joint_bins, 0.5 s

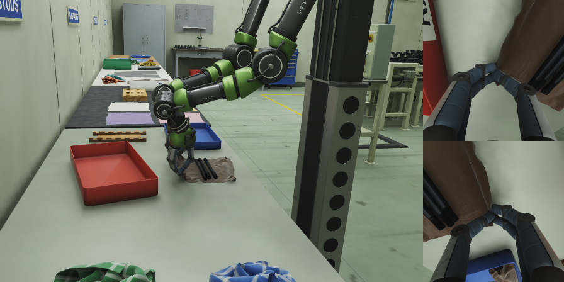R joints -14 14 59 18 -104 28, 462 -97 853, 8 0 -100, 96 -27 7, 0, tips 0 -5 145, 12 4 146, -12 5 147. L joints -16 16 56 18 -103 29, 472 80 855, 8 0 -100, -96 -25 -8, 0, tips 0 5 145, 12 -4 147, -12 -5 147. Torso joints 830. Base. Camera 637 1257 1316, -22 -93 -29, -98 21 4

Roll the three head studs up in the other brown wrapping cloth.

120 97 183 122 130 138 0 128 128 128 128 128 128 128 128 128 120 96 185 122 129 138 0 128 128 128 128 128 128 128 128 128 128 128 128 128
